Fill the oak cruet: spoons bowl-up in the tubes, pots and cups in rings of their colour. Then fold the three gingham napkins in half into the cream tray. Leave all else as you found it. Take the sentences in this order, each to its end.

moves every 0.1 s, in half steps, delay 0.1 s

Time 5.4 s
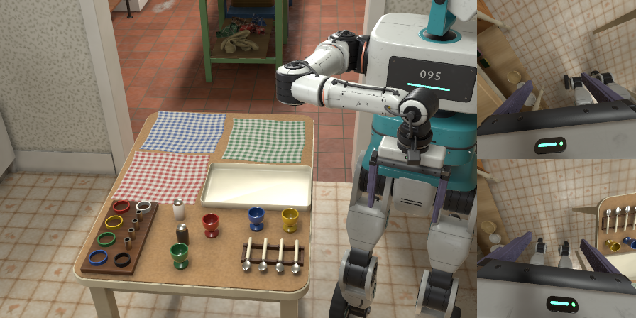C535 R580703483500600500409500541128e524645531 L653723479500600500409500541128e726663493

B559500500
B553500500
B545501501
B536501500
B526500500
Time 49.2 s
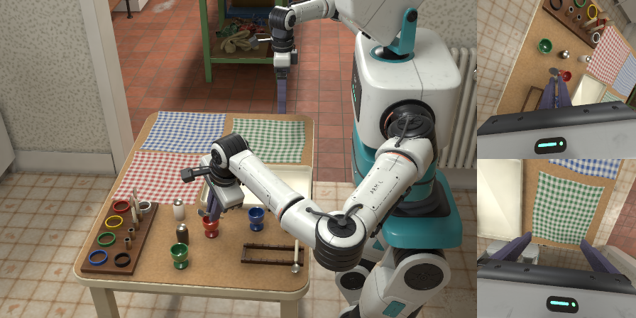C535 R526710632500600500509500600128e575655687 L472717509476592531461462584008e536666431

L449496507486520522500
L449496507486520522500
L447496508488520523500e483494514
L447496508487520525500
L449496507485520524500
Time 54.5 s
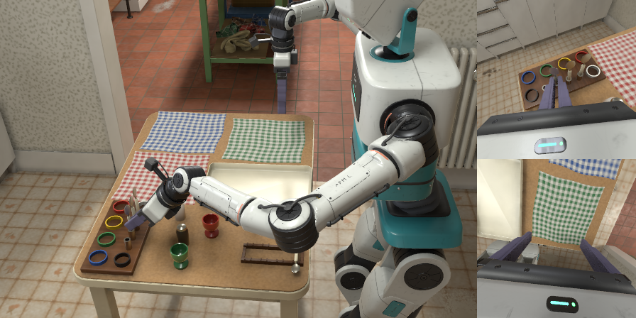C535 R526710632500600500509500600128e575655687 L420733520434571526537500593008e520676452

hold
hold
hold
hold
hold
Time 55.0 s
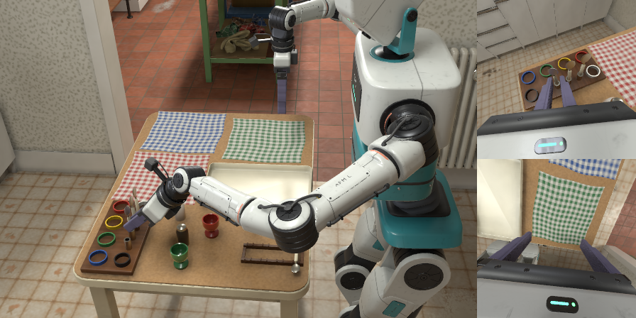C535 R526710632500600500509500600128e575655687 L420733520434571526537500593019e520676452

hold
hold
L513486495
L527470488
L541462481501498498500
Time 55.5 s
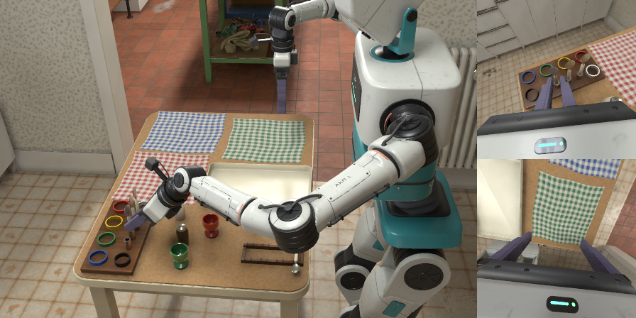C535 R525710632500600500509500600128e575655687 L422731519434571526537500593019e521675449

L552464475503496493503
L556474472508490486500
L556484470512482481505
L559488469514480478500
L561488465512480477500
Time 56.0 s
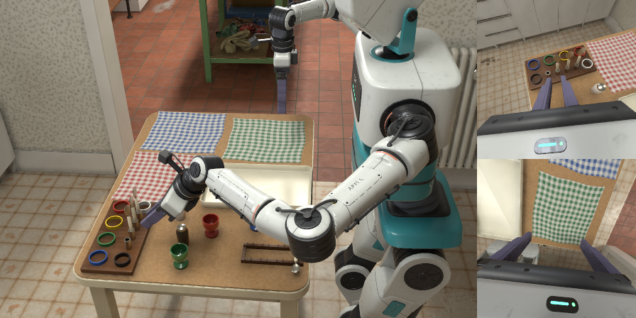C535 R526710632500600500509500600128e575655687 L437723512440576524526490596024e529671439

L563488464512480477500
L566492467514480478500
L560496476514480478500
L552502485512482477503
L545506491512482477500
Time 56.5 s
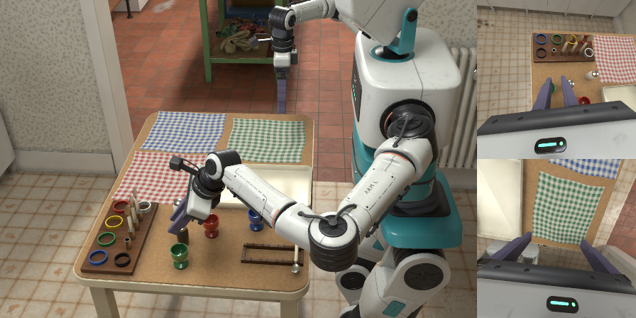C535 R526710632500600500509500600128e575655687 L454721503452584524504475597024e537668431

L545508497514480478500
L545510497514480478500
L546510498512480477500
L546508500512480477500
L546508500514480478500
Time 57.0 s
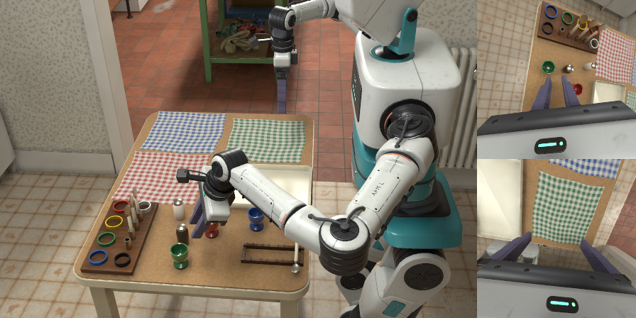C535 R526710632500600500509500600128e575655687 L467723502466590527479465591027e540667428

L548508499514480478500
L548508499512480477500
L546508500511482479500
L546508500513482480500
L546508500514480478500
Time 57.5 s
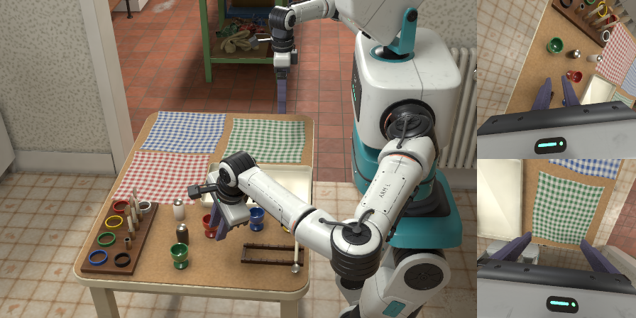C535 R526710632500600500509500600128e575655687 L480725502479592533454461580027e546667425

L546508500514480478500
L546508500514480478500
L546506500512480477500
L546506500512482477500
L546506500513482480500
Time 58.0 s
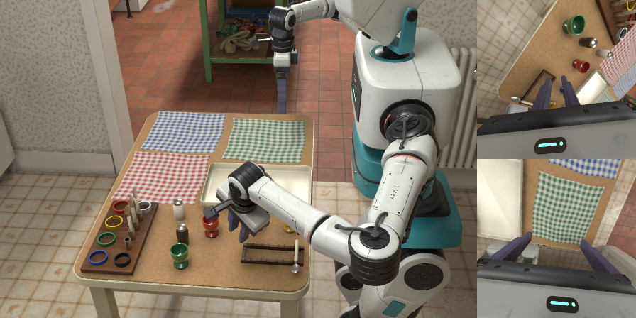C535 R526710632500600500509500600128e575655687 L493727502492590542432464564027e553666421

L546506500513480480500
L546506500514480478500
L546506500514480478500
L545506502512480477500
L545506502512482477500
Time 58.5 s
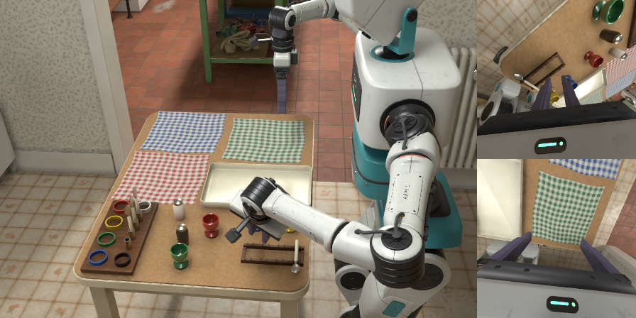C535 R526710632500600500509500600128e575655687 L506729502501585553414473544027e562663417

L543504501513482480500
L544504499513480480500
L544504499514480478500
L541506500514480478500
L537508501511482479500
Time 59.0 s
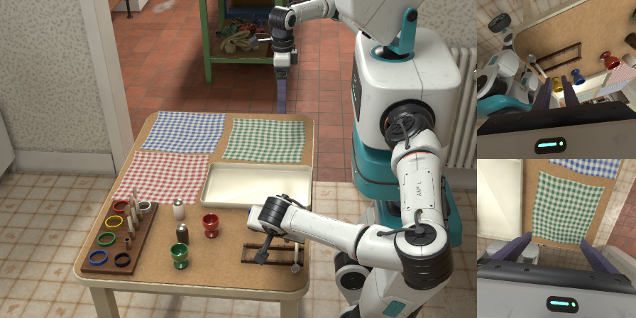C535 R526710632500600500509500600128e575655687 L518730502507577564404488524027e572659415

L532514501511484481500
L530526502509486484500
L520544500
L511558500
L504552500500500500500
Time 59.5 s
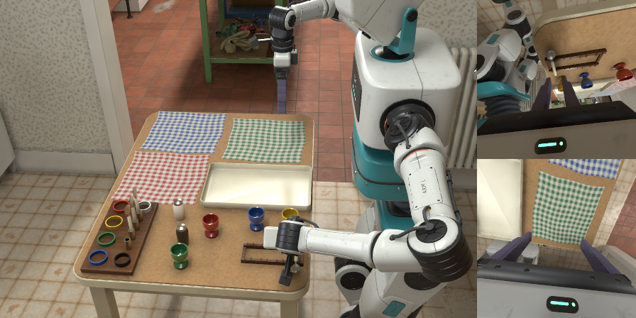C535 R526710632500600500509500600128e575655687 L526738502509571570401500512027e574659415

L501534498
L500516500500500500500
L500506500
hold
hold
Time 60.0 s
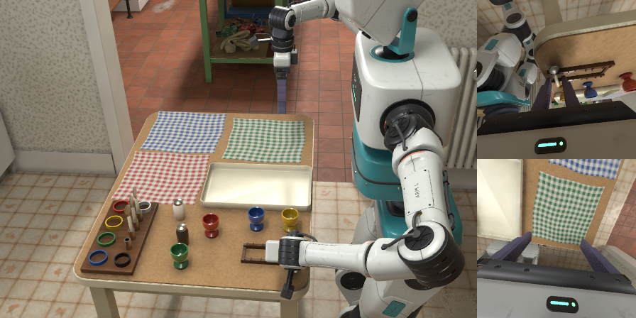C535 R526710632500600500509500600128e575655687 L526745502509571570401500512027e572660415

L500498500500500500494
hold
hold
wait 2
L500500500500500500494
hold
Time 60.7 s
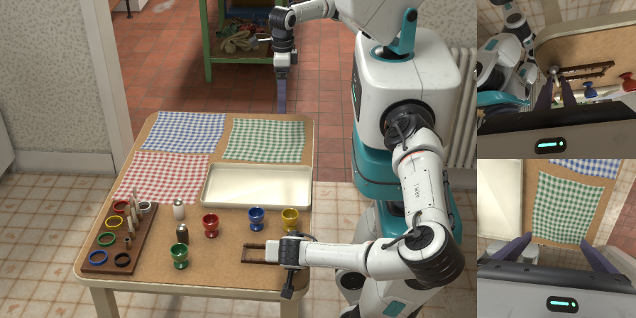C535 R526710632500600500509500600128e575655687 L526744502509571570401500512014e572660415

L500500500500500500495
hold
L500500500500500500497
hold
hold
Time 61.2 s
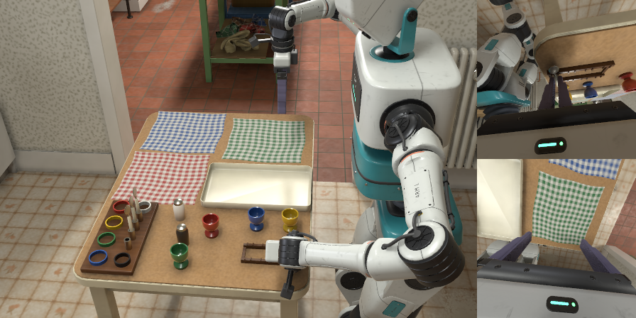C535 R526710632500600500509500600128e575655687 L526744502509571570401500512008e572660415

hold
L500500500500500500497
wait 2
L500480500
L498458499
L491444501498504504500
L483440504495508507500
L477454503492512514500
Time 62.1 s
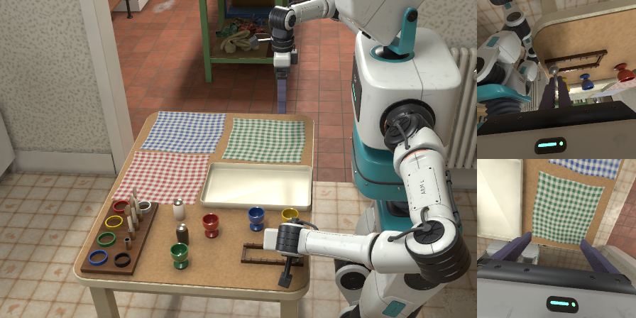C535 R526710632500600500509500600128e575655687 L524733503508572569401497515008e574657415

L477470503489518519500
L472476503486522522500
L468476504486522522500
L467474505488520523500
L465474505488520523500
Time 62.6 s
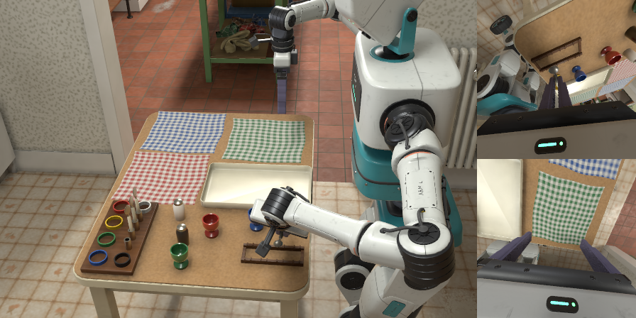C535 R526710632500600500509500600128e575655687 L516725504504581558408480535008e569660415

L466474503486520522500
L463474504486520522500e465504507
L456478505488520523500
L451480503488520523500
L454488502486522522500
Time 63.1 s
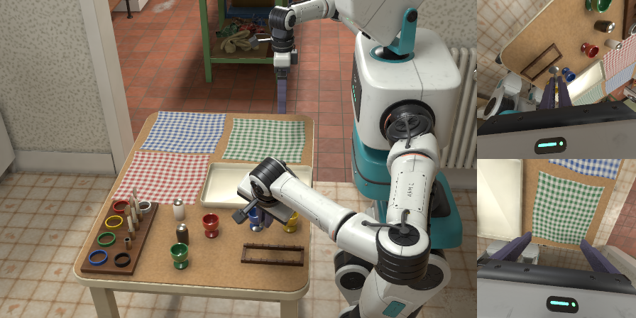C535 R526710632500600500509500600128e575655687 L504719505496588547423467555008e559662418

L454494500486522522500
L450496500486520522500
L445498500486520522500
L443498502488520523500
L441498501488520523500
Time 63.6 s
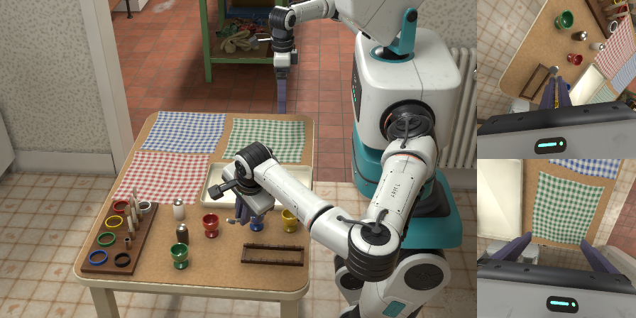C535 R526710632500600500509500600128e575655687 L492718505487592538442462572008e550664422

L441498501486520522500
L441500501486520522500
L441498501488520523500
L442496499487520525500
L441496501485520524500
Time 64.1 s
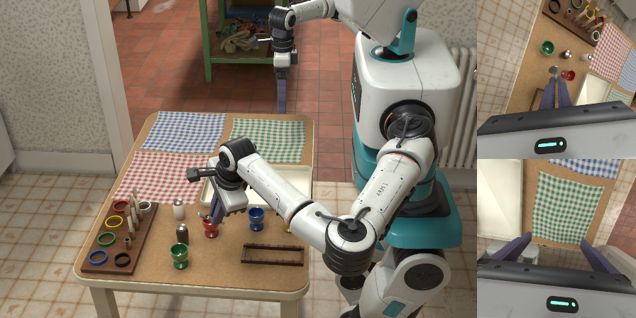C535 R526710632500600500509500600128e575655687 L473717505472591530470462587008e540666428

L440496503486520522500
L440498503488520523500
L443498502488520523500
L443496502488520523500e484496513
L440494503485520524500
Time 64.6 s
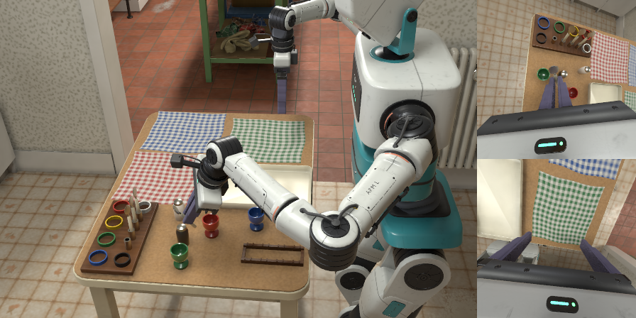C535 R526710632500600500509500600128e575655687 L457716506458587525496470595008e534667433

L440494503485520524500
L442496503488520523500
L443496502488520523500
L443496502486520522500
L444496504486520522500
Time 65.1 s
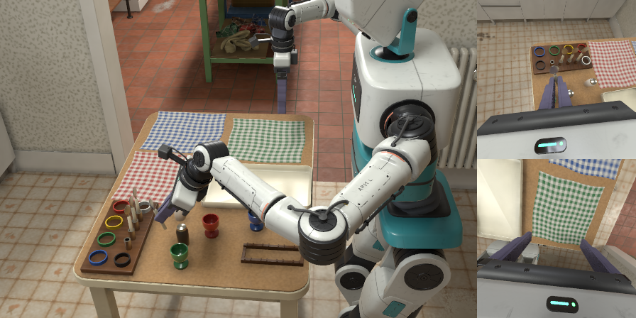C535 R526710632500600500509500600128e575655687 L440715506444580524520485597008e530668437

L446494505488520523500
L453496504488520523500
L458502506489518521500
L453514513494510513500
L447524516
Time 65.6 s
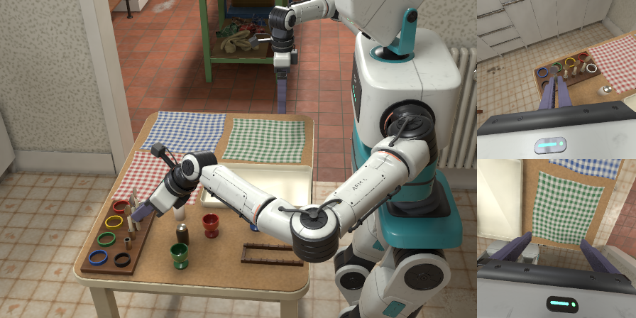C535 R526710632500600500509500600128e575655687 L426716509435571527538500593008e527670441

L458524517500500500500
L473520512
L489510506
hold
hold
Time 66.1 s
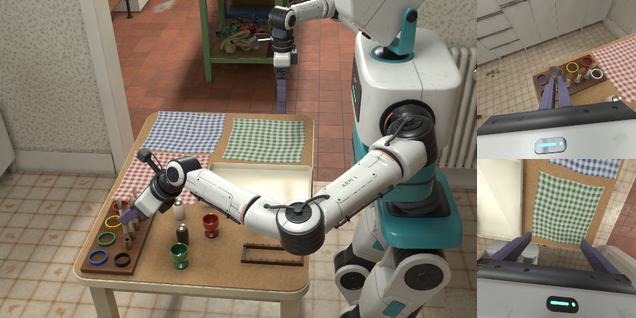C535 R526710632500600500509500600128e575655687 L420720512435571527538500593008e522672446

L500500500
hold
L499504497
L500508496
L501512498
L500512500
L500510500
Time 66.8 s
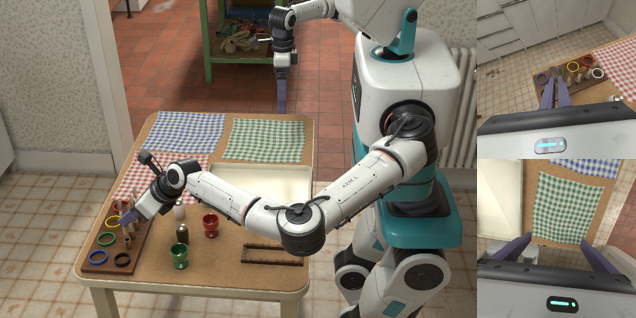C535 R526710632500600500509500600128e575655687 L420722511435571527538500593008e523673446

L500510500
L500510500
L500510500
L500512500
L500512500
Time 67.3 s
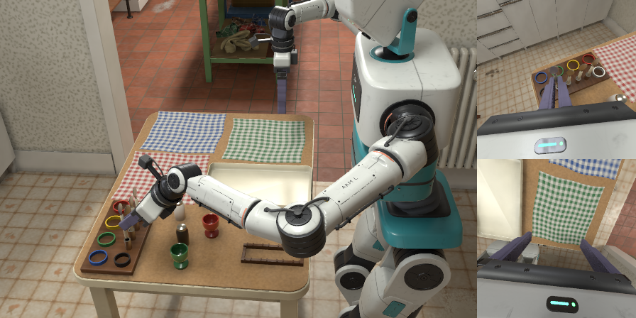C535 R526710632500600500509500600128e575655687 L420724511435571527538500593008e523674447

L500510500
L500510500
L500510500
L500510500
L500510500
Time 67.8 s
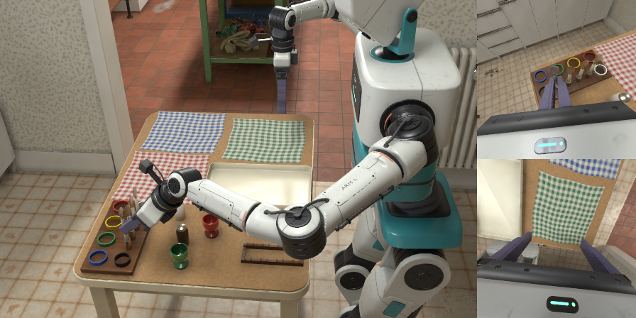C535 R526710632500600500509500600128e575655687 L420728511435571527538500593008e523675447

L500512500
L500512500
L500510500
L500510500
L500512500
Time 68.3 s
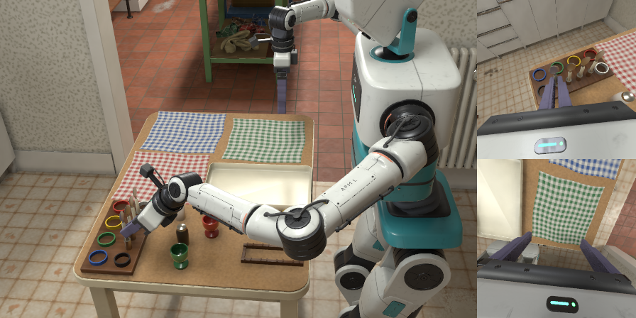C535 R526710632500600500509500600128e575655687 L420731511435571527538500593008e523677447

L500510500
L500508500
L500506500
hold
hold
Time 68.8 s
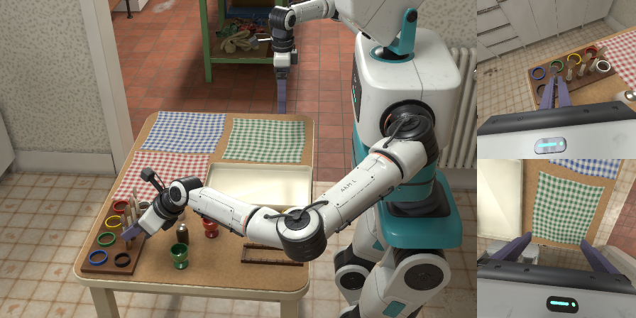C535 R526710632500600500509500600128e575655687 L420733511435571527538500593008e523677448

hold
hold
hold
hold
L500500500500500500511
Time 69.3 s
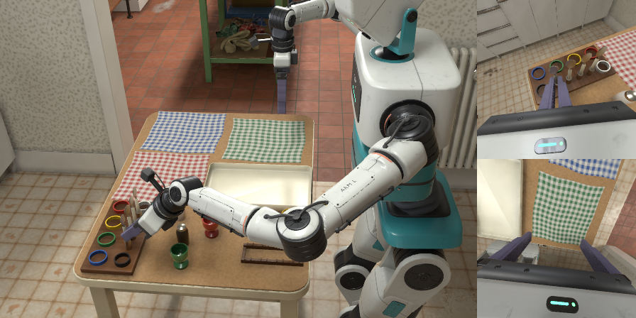C535 R526710632500600500509500600128e575655687 L420733511435571527538500593008e523677448

hold
hold
hold
hold
hold
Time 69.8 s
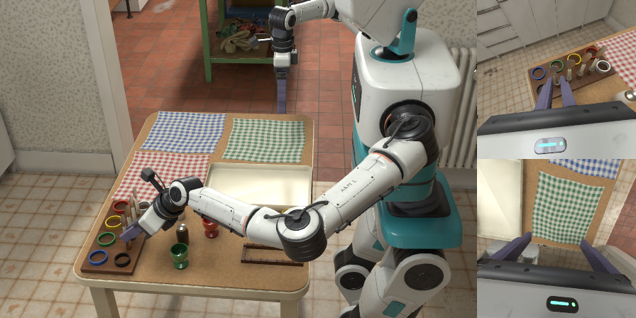C535 R526710632500600500509500600128e575655687 L420733511435571527538500593019e523677448

hold
hold
hold
L513486495
L528470490
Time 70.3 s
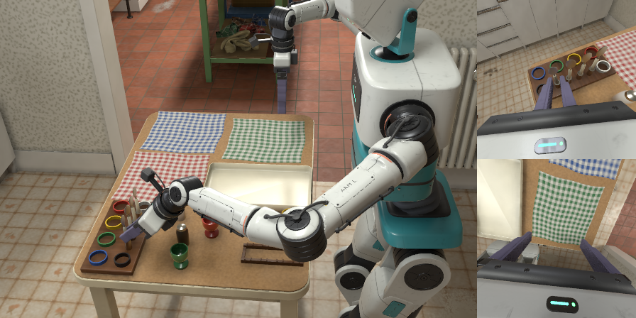C535 R526710632500600500509500600128e575655687 L420733511435571527538500593019e524677446

L542460488501498498500
L549460488502492496506
L541470491502484490500
L532484496504478485510
L529492499506474485500
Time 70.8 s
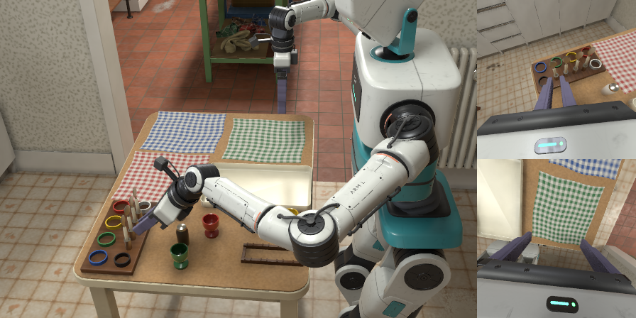C535 R526710632500600500509500600128e575655687 L431723508436574522529497596026e527673440

L530492500506472485505
L530492500504472485500
L532494503505474483504
L533494503507474483500
L534494502506472485504
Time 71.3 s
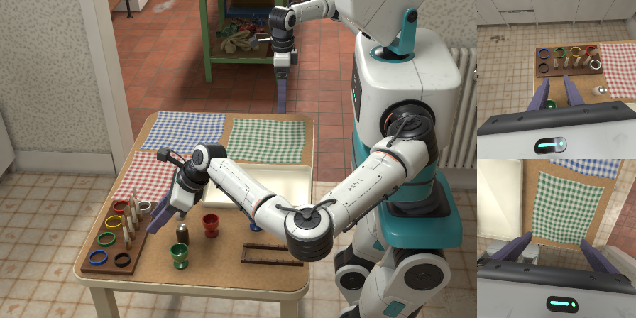C535 R526710632500600500509500600128e575655687 L440721508443582511502488599038e525671443

L534498502504474485500
L530502500505474483500
L529502499507472483500
L526502500506472485500
L528504501504474485500
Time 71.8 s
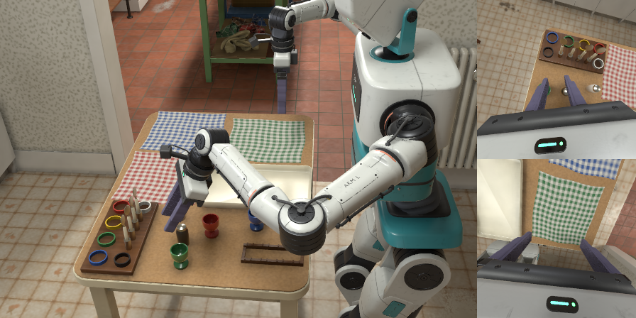C535 R526710632500600500509500600128e575655687 L449721508455589502473484595042e522671447

L528504501504474485503
L528506501506474485500
L529506499506474485505
L530506500505472483500
L530506502505472483500
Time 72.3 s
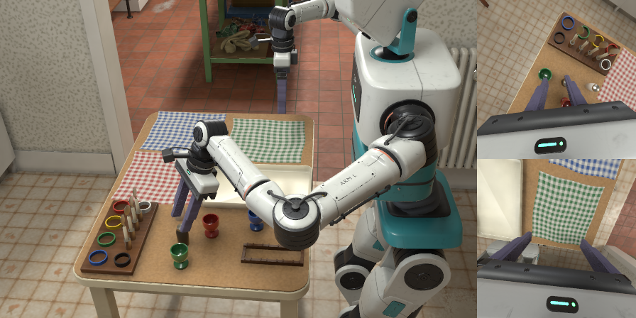C535 R526710632500600500509500600128e575655687 L456722508467594497450485585047e520671449

L529504504506474485500
L530506502506474485500
L530506502504474485500
L529504504504474485504
L531504504506472485500
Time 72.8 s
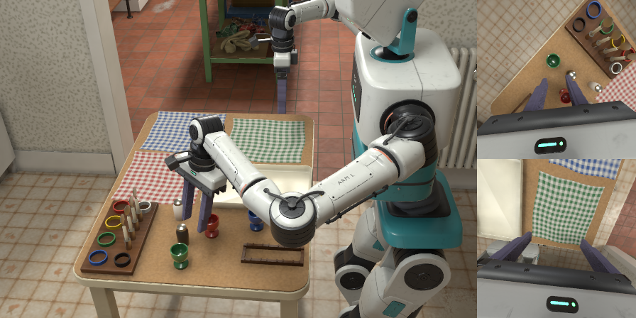C535 R526710632500600500509500600128e575655687 L465724509484599496426491567047e518672452

L530506502506472485505
L528506501506476485500
L524504504506480487500
L519502502504484491500
L513500501503488493500
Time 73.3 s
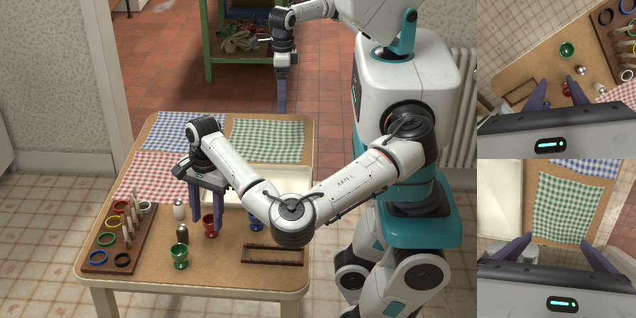C535 R526710632500600500509500600128e575655687 L472725510498600499412498547052e519674452

hold
hold
hold
B501500500
B510500496
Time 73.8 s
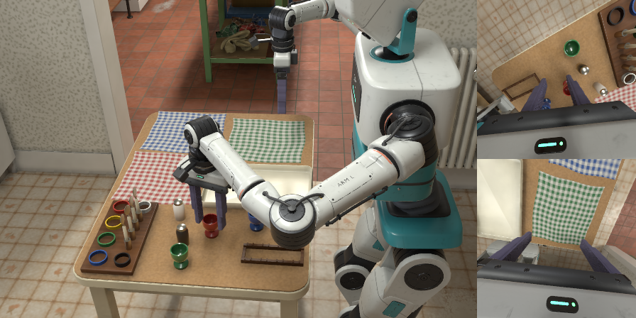C535 R526710632500600500509500600128e575655687 L474725510500600500410500544052e519674452

B524500490
B536500485
B540499484
B533499487
B517500493
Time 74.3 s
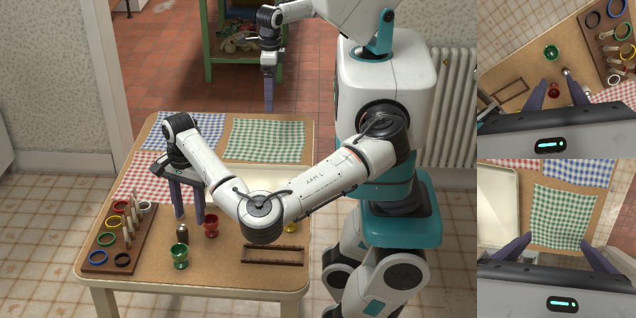C535 R515710636500600500513500599128e567655689 L458725516500600500412500547052e501674457

hold
hold
hold
hold
hold
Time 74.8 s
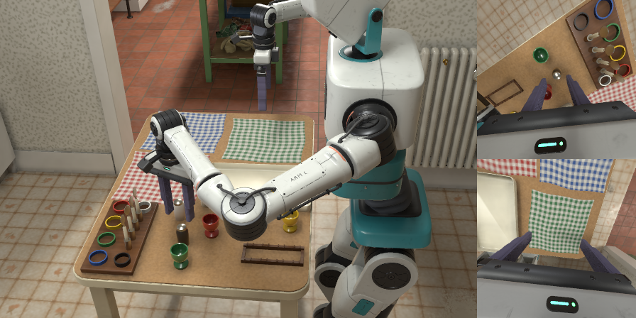C535 R512710638500600500514500599128e564655690 L454725519500600500413500548052e496674459

hold
hold
hold
hold
hold
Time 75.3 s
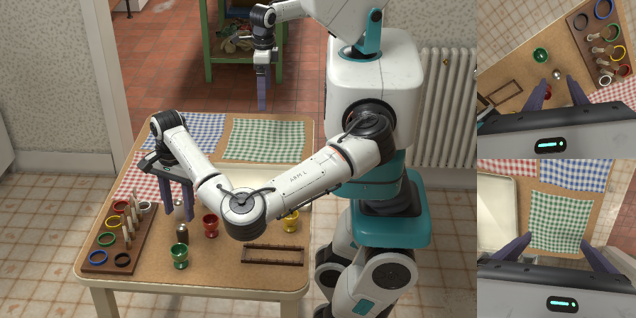C535 R512710638500600500514500599128e564655690 L454725519500600500413500548052e496674459

L500510500
L500522500
L500534500
L500542500500500500497
L500544500
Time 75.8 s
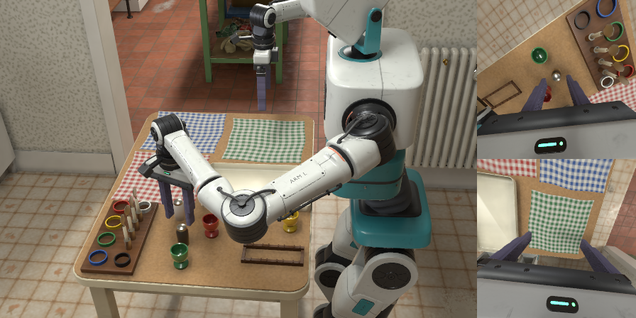C535 R512710638500600500514500599128e564655690 L454731519500600500413500548052e497676458

L501544498
L500540500
L502536501
L500526500
L500518500
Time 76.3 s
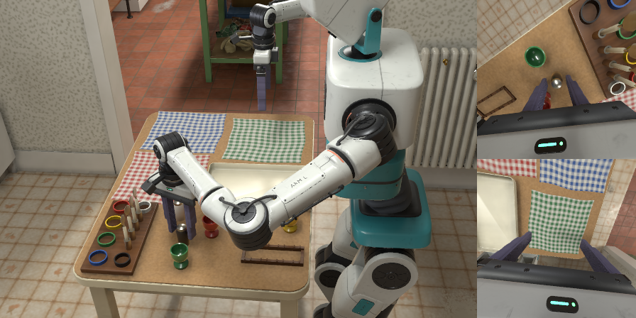C535 R512710638500600500514500599128e564655690 L454742518500600500413500549049e498681458

hold
hold
hold
hold
L500500500500500500496
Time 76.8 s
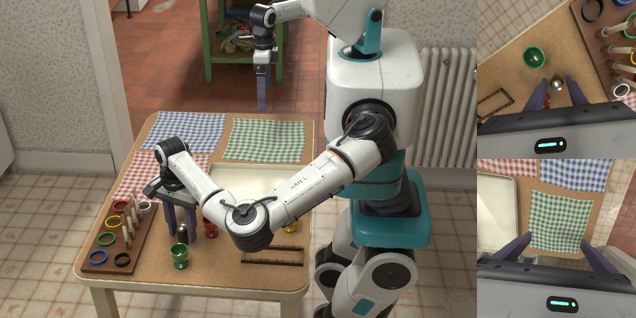C535 R512710638500600500514500599128e564655690 L454743519500600500413500549049e498681458

hold
hold
L500500500500500500496
hold
L500500500500500500496
